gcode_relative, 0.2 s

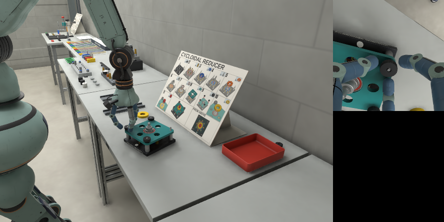R 320 -250 871, 0 0 -100, 24 97 0, 34, tips 0 -25 146, 22 12 147, -22 13 147. Base. Camera -131 -946 1305, 62 67 -42, 73 -68 0

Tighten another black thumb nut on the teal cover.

G91 G1 X0.0 Y0.0 Z0.0 A0.1 B0.0 C25.3 S34.3
